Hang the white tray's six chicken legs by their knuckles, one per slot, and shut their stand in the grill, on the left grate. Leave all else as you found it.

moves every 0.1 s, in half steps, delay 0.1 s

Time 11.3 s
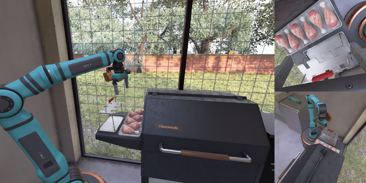C515 R477556450514598512457517411110

R507498461
hold
R500498496
hold
hold
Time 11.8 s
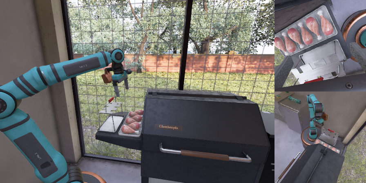C515 R478556446515598512460517410110

hold
hold
R498498502
hold
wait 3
R502510516500498500500
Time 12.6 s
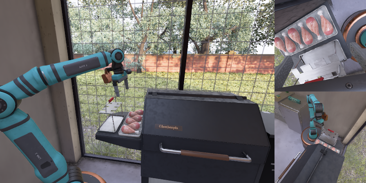C515 R478556446515598512460517410110

R506524536498496500500
R514542565496494502500
R520556586495492505484
R522564600495490507500
R523566604495490507476
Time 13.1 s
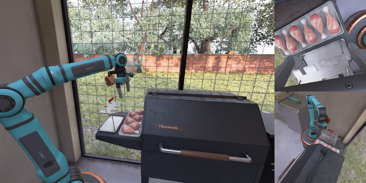C515 R481563457514599510463514408095

R520566602497490506500
R520566602497492506485
R520566602497490504500
R520566602495490505485
R520566602495490505500
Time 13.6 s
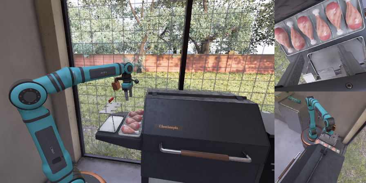C515 R487578480508599507469509405054

R520566602497492504485
R518568603497492504500
R516568601497492504496
R510570600495490505500
R502572598497490504500
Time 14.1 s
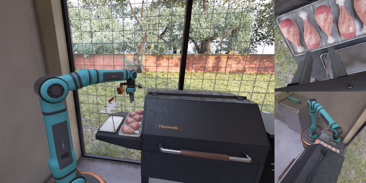C515 R491593502504600503475504403031

R489576594497490504500
R480580587497490504500
R477582575
R477580559498492502500
R484564536
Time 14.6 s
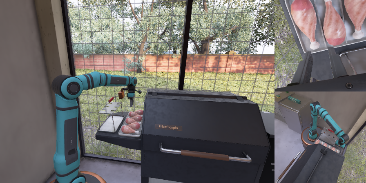C515 R489613523501600499482499402031

R490546515
R496524502
hold
hold
hold
